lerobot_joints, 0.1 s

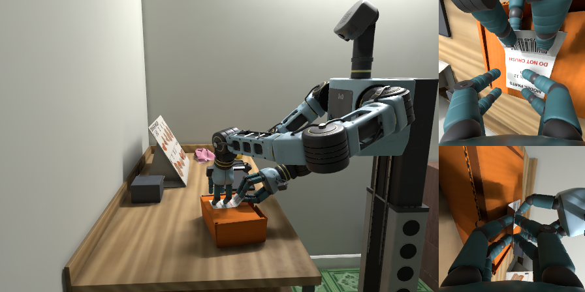R joints 47 13 -95 110 -20 -88 87, 439 74 100, 89 18 -42, 41 9 91, 0, tips 18 -6 132, 19 9 132, -19 8 131, -19 -7 131. L joints 73 39 -84 93 86 -63 -27, 518 70 98, 11 -40 -91, -17 89 -41, 33, tips 19 23 130, 19 -26 131, -19 -26 131, -19 25 130. Torso joints 754. Base. Camera 547 1083 490, -3 -98 -22, -100 3 -1
{"right_j1.pos": 47.1, "right_j2.pos": 13.0, "right_j3.pos": -95.3, "right_j4.pos": 110.5, "right_j5.pos": -19.6, "right_j6.pos": -88.5, "right_j7.pos": 87.2, "right_grip.pos": 0, "right_thumb_x.pos": 18.3, "right_thumb_y.pos": -5.5, "right_thumb_z.pos": 131.6, "right_index_x.pos": 18.6, "right_index_y.pos": 9.1, "right_index_z.pos": 131.6, "right_middle_x.pos": -18.6, "right_middle_y.pos": 7.6, "right_middle_z.pos": 130.9, "right_ring_x.pos": -18.6, "right_ring_y.pos": -6.9, "right_ring_z.pos": 130.8, "left_j1.pos": 72.7, "left_j2.pos": 38.9, "left_j3.pos": -83.7, "left_j4.pos": 93.1, "left_j5.pos": 85.6, "left_j6.pos": -63.3, "left_j7.pos": -27.2, "left_grip.pos": 29, "left_thumb_x.pos": 18.7, "left_thumb_y.pos": 23.3, "left_thumb_z.pos": 130.0, "left_index_x.pos": 18.6, "left_index_y.pos": -25.8, "left_index_z.pos": 131.3, "left_middle_x.pos": -18.6, "left_middle_y.pos": -25.8, "left_middle_z.pos": 131.0, "left_ring_x.pos": -18.6, "left_ring_y.pos": 24.6, "left_ring_z.pos": 130.4, "t1.pos": 754.5, "forward.pos": 0.0, "left.pos": 0.0, "turn_left.pos": 0.0}

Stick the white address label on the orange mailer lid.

{"right_j1.pos": 47.2, "right_j2.pos": 13.1, "right_j3.pos": -95.2, "right_j4.pos": 110.6, "right_j5.pos": -19.5, "right_j6.pos": -88.4, "right_j7.pos": 87.1, "right_grip.pos": 13, "right_thumb_x.pos": 18.3, "right_thumb_y.pos": -17.5, "right_thumb_z.pos": 131.7, "right_index_x.pos": 18.6, "right_index_y.pos": 20.1, "right_index_z.pos": 131.6, "right_middle_x.pos": -18.6, "right_middle_y.pos": 18.6, "right_middle_z.pos": 130.9, "right_ring_x.pos": -18.6, "right_ring_y.pos": -17.9, "right_ring_z.pos": 130.8, "left_j1.pos": 71.9, "left_j2.pos": 38.9, "left_j3.pos": -83.9, "left_j4.pos": 92.9, "left_j5.pos": 85.2, "left_j6.pos": -62.1, "left_j7.pos": -27.4, "left_grip.pos": 38, "left_thumb_x.pos": 18.7, "left_thumb_y.pos": 32.1, "left_thumb_z.pos": 132.9, "left_index_x.pos": 18.6, "left_index_y.pos": -26.0, "left_index_z.pos": 131.3, "left_middle_x.pos": -18.6, "left_middle_y.pos": -26.0, "left_middle_z.pos": 131.6, "left_ring_x.pos": -18.6, "left_ring_y.pos": 29.2, "left_ring_z.pos": 132.2, "t1.pos": 753.9, "forward.pos": 0.0, "left.pos": 0.0, "turn_left.pos": 0.0}
